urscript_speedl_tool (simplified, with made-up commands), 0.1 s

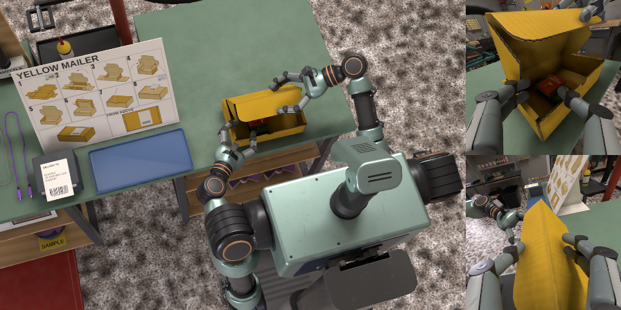R 189 1578 740, -86 46 -22, -19 12 97, 59, tips 0 -38 146, 12 37 146, -12 40 146. L 91 1663 674, 40 26 88, 87 19 -45, 44, tips 0 32 146, 12 -29 146, -12 -31 147. Base. Camera 2583, 3 94 34, 100 -4 0

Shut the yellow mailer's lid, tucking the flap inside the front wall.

right: speedl(in_tool([-0.017, -0.048, 0.017, 0.03, -0.14, -0.61]), a=5)
right: rq_move(137)
right: set_thumb([0.000, 0.000, 0.000])
right: set_index([0.000, 0.000, 0.000])
right: set_middle([0.000, 0.000, 0.000])
left: speedl(in_tool([0.000, 0.000, 0.000, 0.00, 0.00, 0.00]), a=5)
left: rq_move(154)
left: set_thumb([0.000, 0.000, 0.000])
left: set_index([0.000, 0.000, 0.000])
left: set_middle([0.000, 0.000, 0.000])
set_base([0.000, 0.000, 0.00])
